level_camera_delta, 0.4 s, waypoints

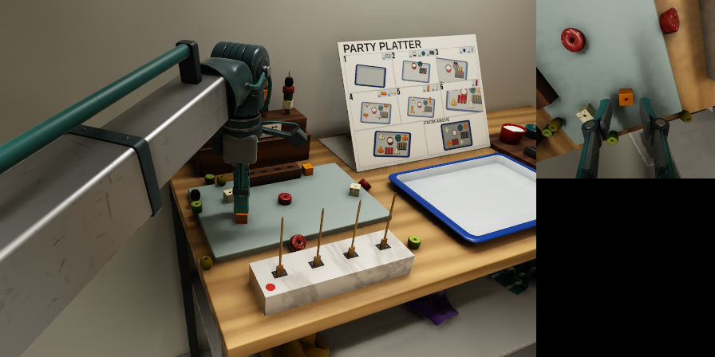R -37 376 558, 0 100 0, 2 0 -100, 36. Base. Camera 442, 1 52 86, 100 -3 0

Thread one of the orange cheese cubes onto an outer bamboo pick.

R500532500500500500478 B499500500
